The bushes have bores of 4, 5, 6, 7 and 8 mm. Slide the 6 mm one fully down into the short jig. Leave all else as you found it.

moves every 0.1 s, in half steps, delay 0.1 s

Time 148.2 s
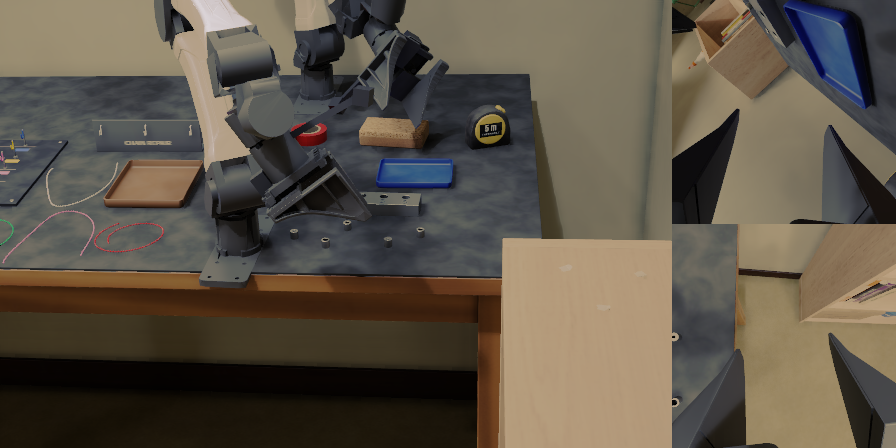C527 R499659573557581482506474404075 L512665673529522407567565537075

hold
R499502504497494503500
R496506513493488504494
R493514527483474509500
R491520538472458514496
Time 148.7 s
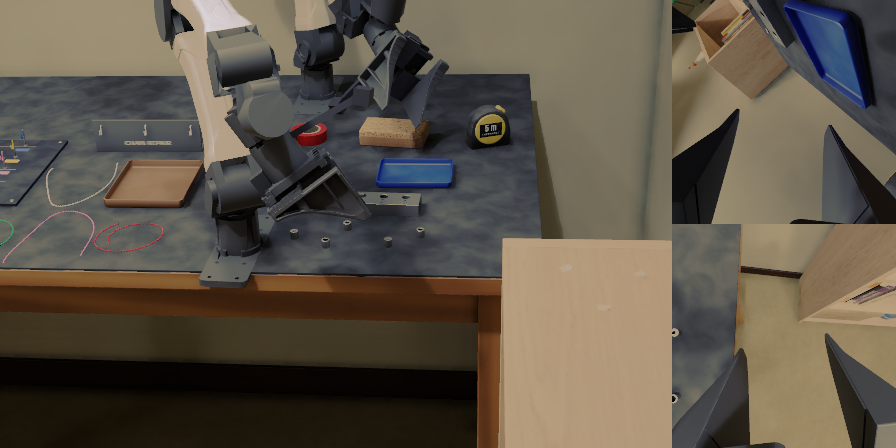C527 R499660574556581483513471405069 L512665673529522407567565537075

R491524550463446520500
R492522557459438522495
R494522558456436522500
R494524555456434522496
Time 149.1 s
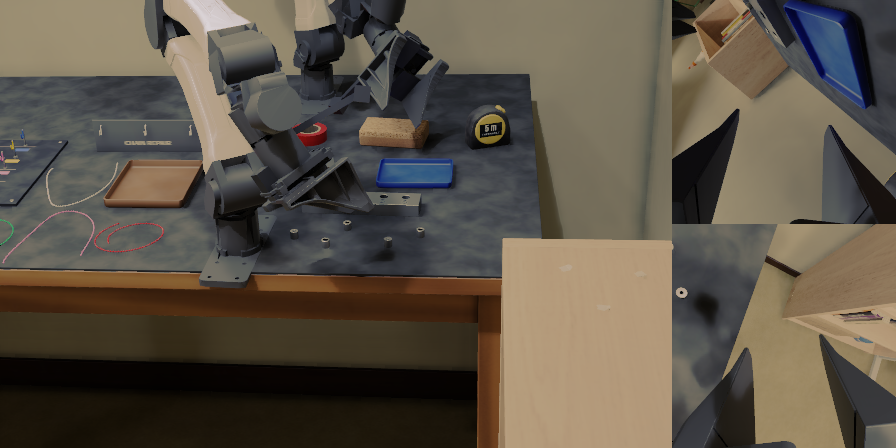C527 R498663583553583482547454425060 L512665673529522407567565537075

R492524554455436523500
R491524555456434525495
R489524557455434523500
R491526555455434523496
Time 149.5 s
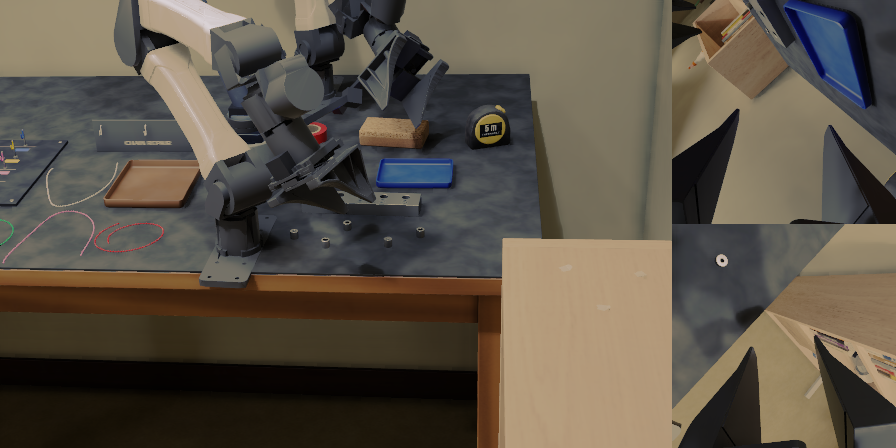C527 R497667592549585480576447463051 L512665673529522407567565537075

R489526554455436523500
R489524551455436523495
R491522550455436523500
R492524551455436523496
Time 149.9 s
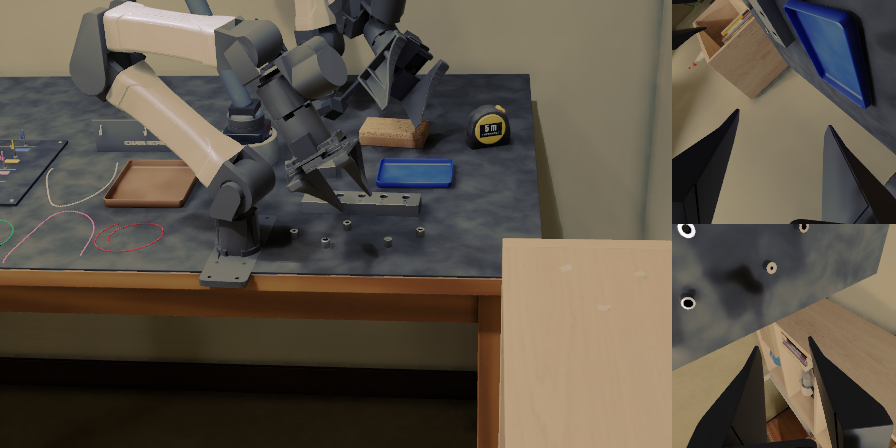C527 R495671601546585476589455509042 L512665673529522407567565537075

R492526554455434523500
R492528554454434525496
R492526551454436522500
R494524550455438520497
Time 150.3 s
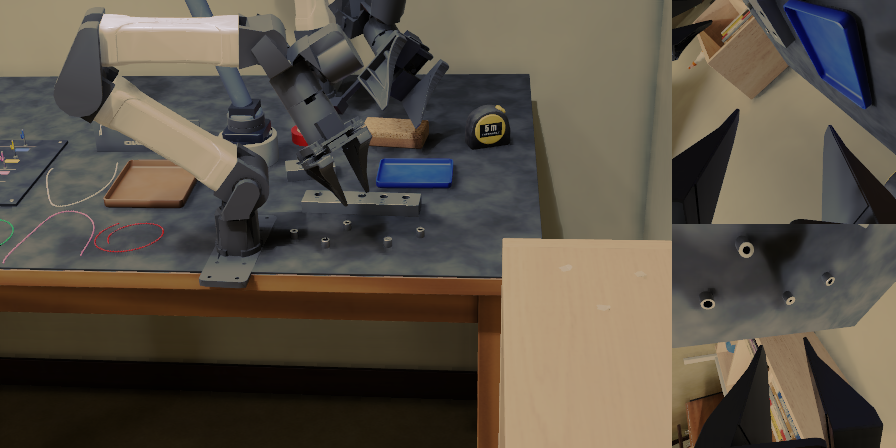C527 R494675611546584471581474553034 L512665673529522407567565537075

R496522544461444517500
R498522537465452516500
R499520527472462512500
R500516517480474509500
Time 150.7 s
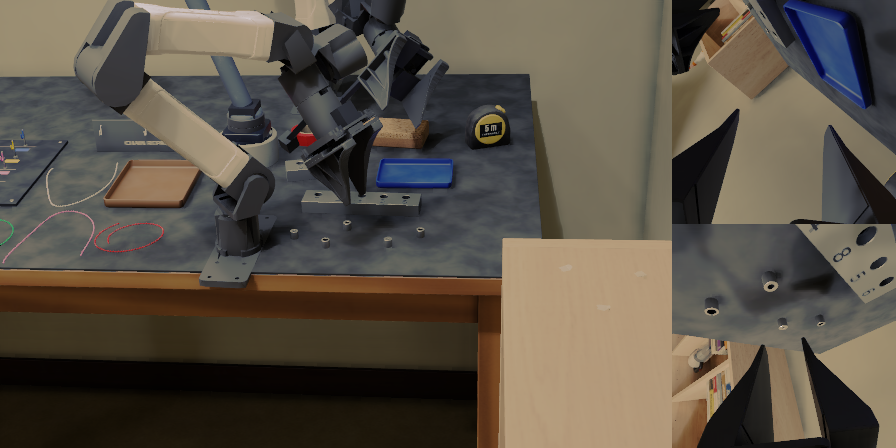C527 R494679617547582467562495578031 L512665673529522407567565537075

R500512508489484506500
hold
R500504500497496500500
hold
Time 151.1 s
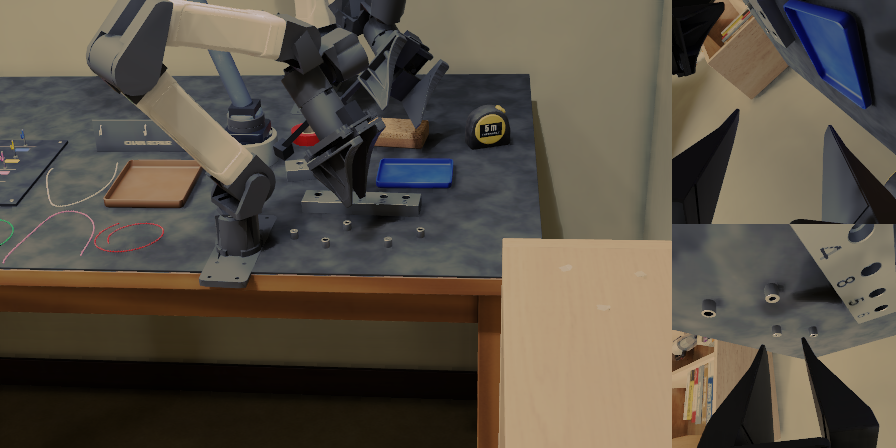C527 R494680618547582467557500582031 L512665673529522407567565537075

hold
R497508500499500501500
R490516504500500503500
R487526507501500504500
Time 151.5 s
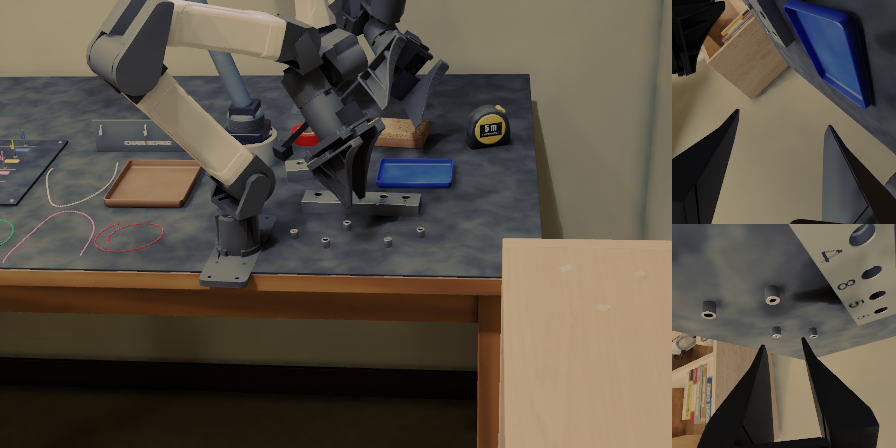C527 R493681619547582467557501582031 L512665673529522407567565537075

R486534511504500504500
R489538509506502506500
R492538506503502506500
R496532501503500506500
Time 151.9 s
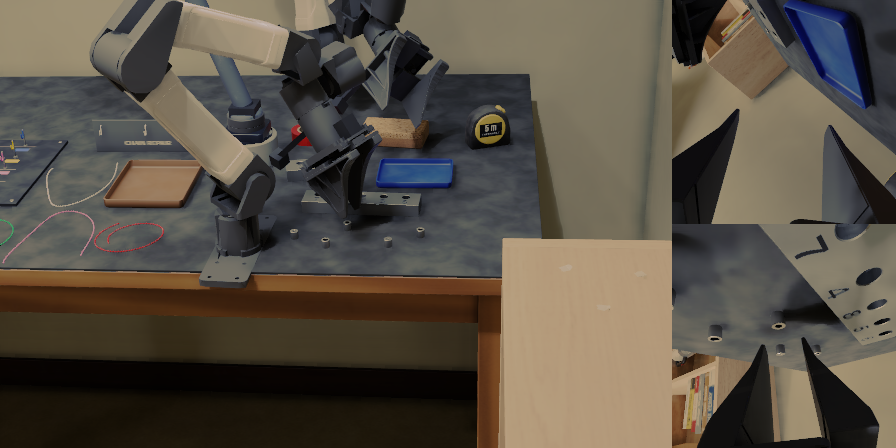C527 R491687620544584468557501582031 L512665673529522407567565537075

R496526499
hold
R496510499
hold
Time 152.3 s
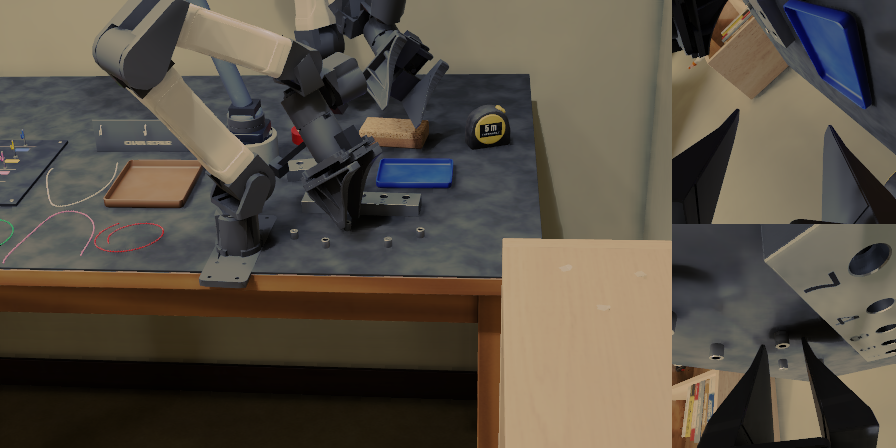C527 R491690620543585469557501582031 L512665673529522407567565537075

hold
R500502500501500501469
hold
hold
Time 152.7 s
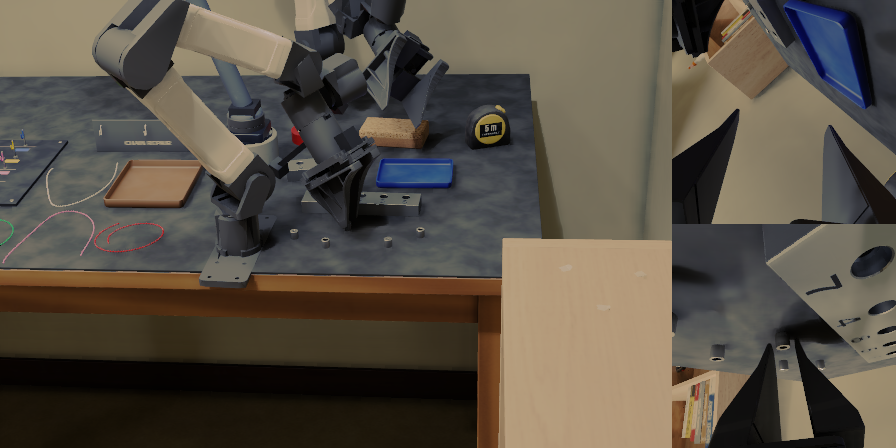C527 R491690620543585469557501582011 L512665673529522407567565537075

hold
R499502501
R499494501
R497482503
R497466506
R499452510500500497500
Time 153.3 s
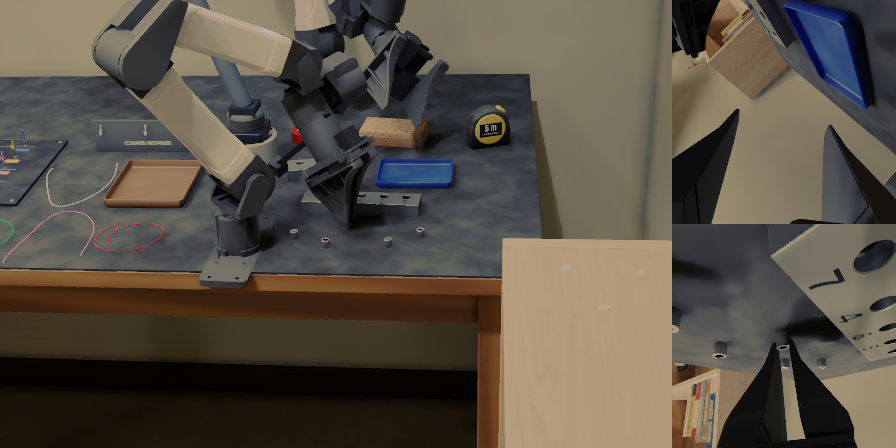C527 R490688620542585469557502582011 L512665673529522407567565537075

R500454511
hold
hold
hold
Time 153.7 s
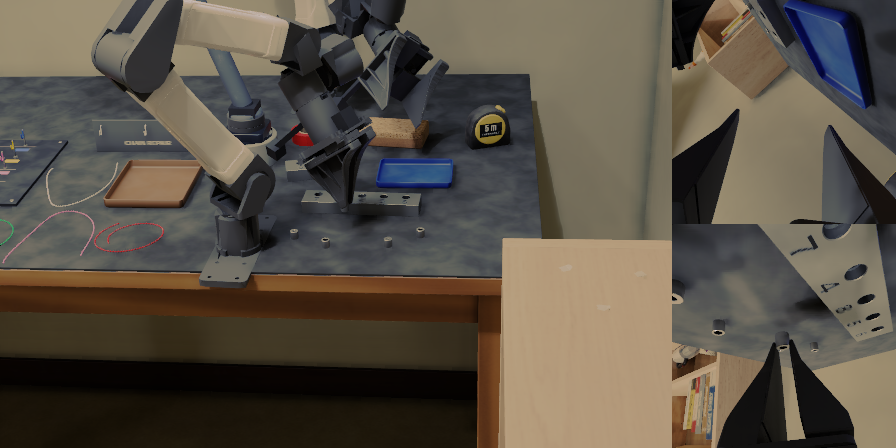C527 R490682621543585469557501582011 L512665673529522407567565537075

R501494501
R497494509500492500500
R495494517500484500500
R490492530500470500500
R488492541501462499500
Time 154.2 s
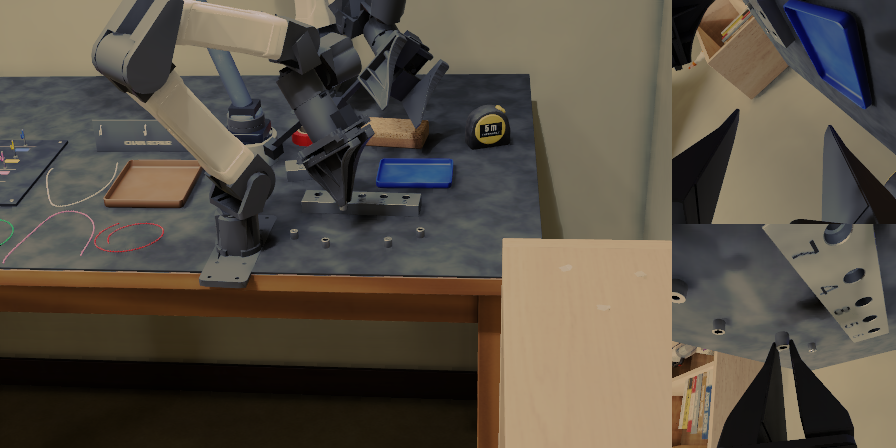C527 R489682623544585471552501585011 L512665673529522407567565537075

R486490548503456497500
R488488552503454497500
R487488554504454499500
R482488553504454499500
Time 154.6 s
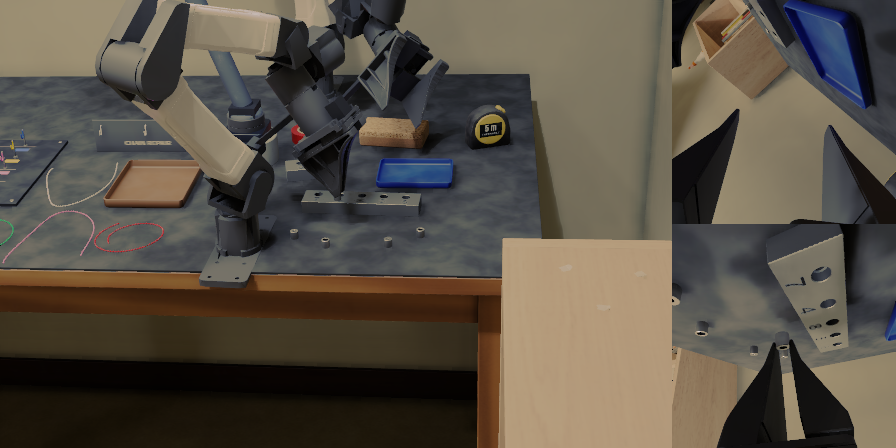C527 R487681630551585484529501596011 L512665673529522407567565537075

R482490553503454500500
R482492553501452499500
R482492553501452499500
R481492551501452499500
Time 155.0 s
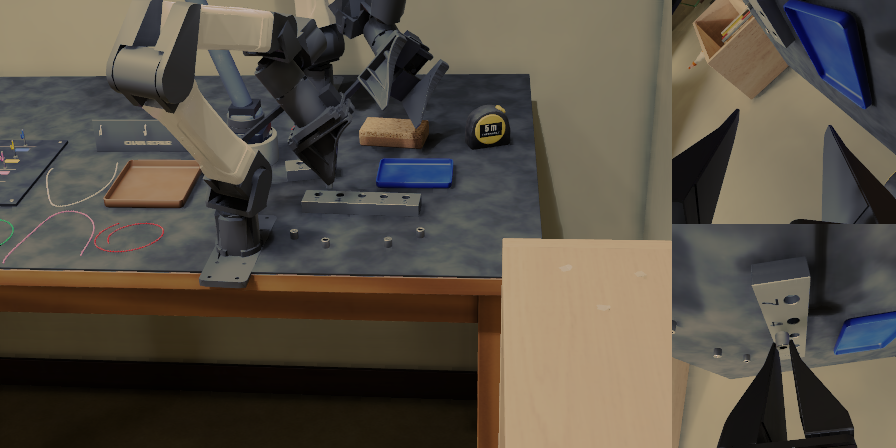C527 R483680639553585499502500600011 L512665673529522407567565537075

R481492551501454499500
R481492551501454499500
R482494553503454500500
R482494553503452500500
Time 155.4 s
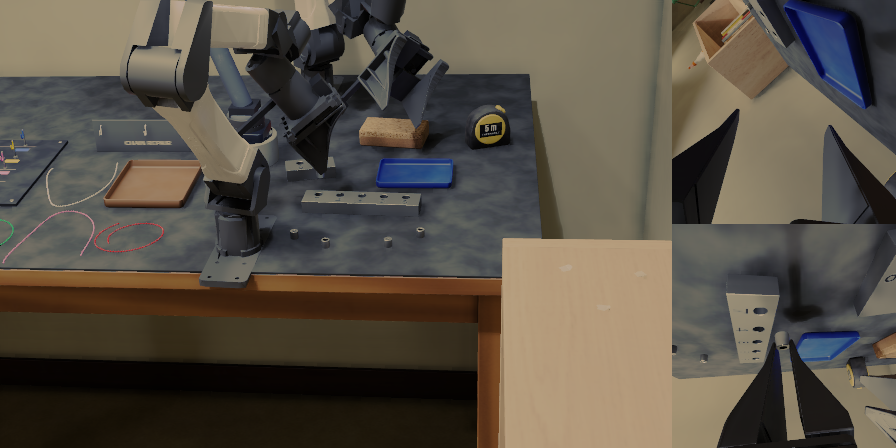C527 R480679647552585514475499597011 L512665673529522407567565537075

R482496553503452500500
R482494553503452500500
R481494554503452500500
R481494554503452500500
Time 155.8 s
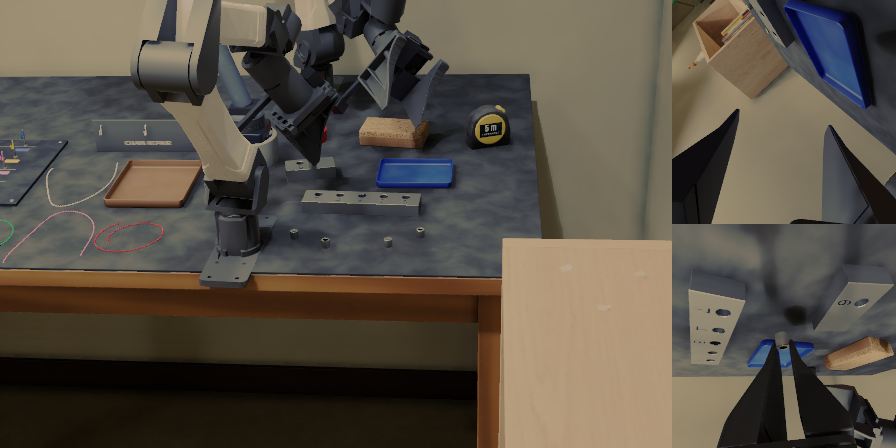C527 R477678655545585528450498586011 L512665673529522407567565537075

R481498554504452499500
R479504553503454500500
R481510548503458500500
R482514538501462501500
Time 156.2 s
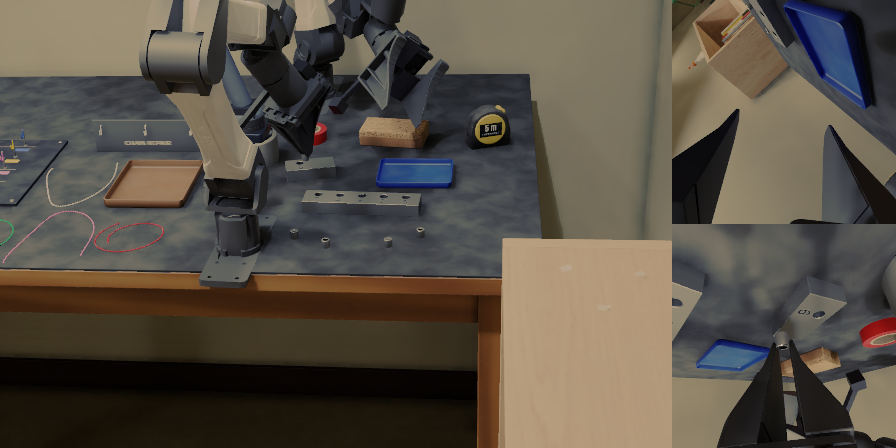C527 R473679664536584540428497570011 L512665673529522407567565537075

R490514527503472500500
R493514516500480500500
R496512507
hold
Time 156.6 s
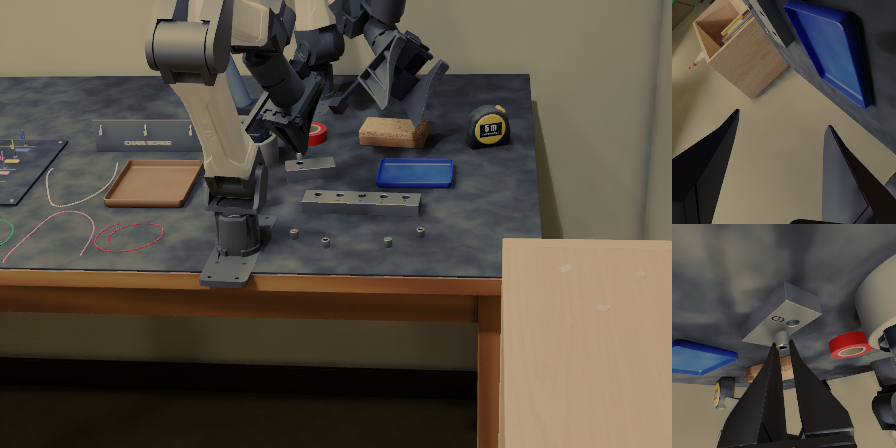C527 R472681668529584546418497558011 L512665673529522407567565537075

hold
R497504500500498500500
hold
R497508509503500500500
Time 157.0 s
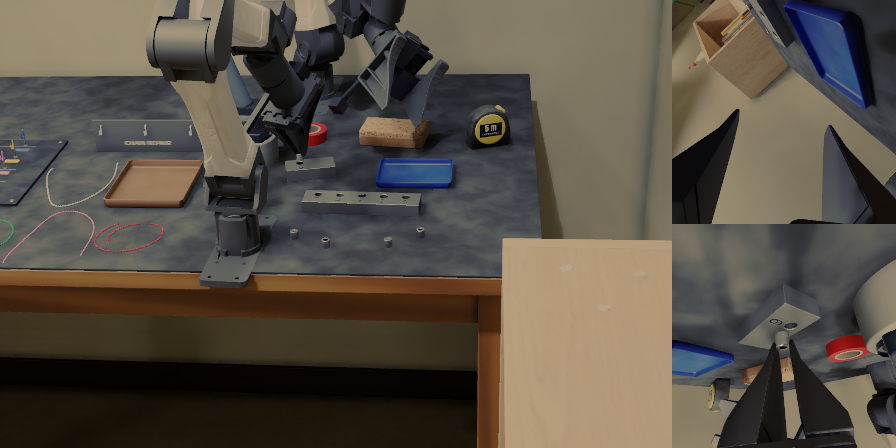C527 R472681668529584546418497557011 L512665673529522407567565537075

R495510517504500501500
R497512517504500501500
R500512511
R500510506
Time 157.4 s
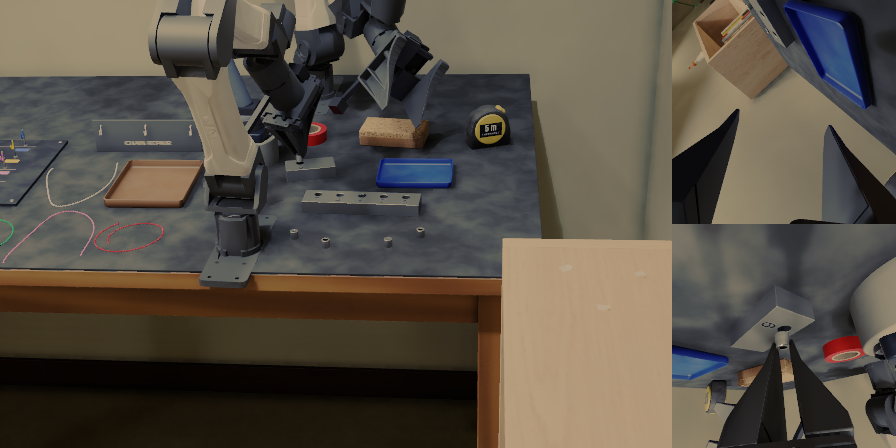C527 R472683670528583548418495557011 L512665673529522407567565537075

R499508504
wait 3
R497504500500500500500
hold
R497504500
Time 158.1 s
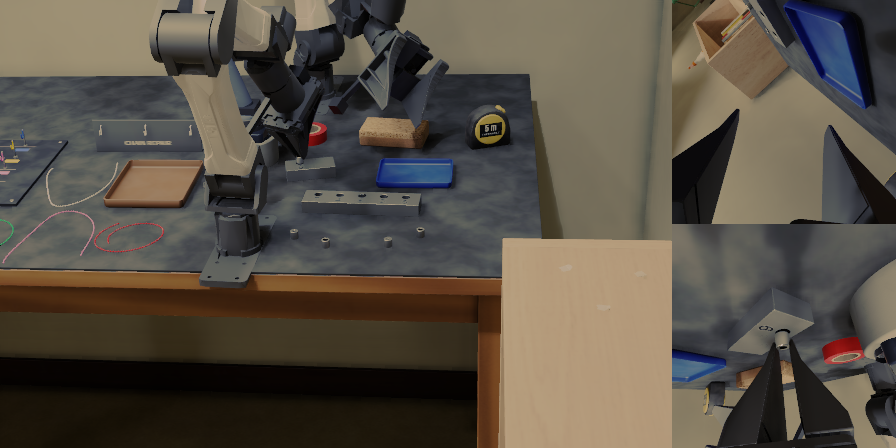C527 R471683671528583548418495557011 L512665673529522407567565537075

R499506499
R500508500
R500510500
hold
hold
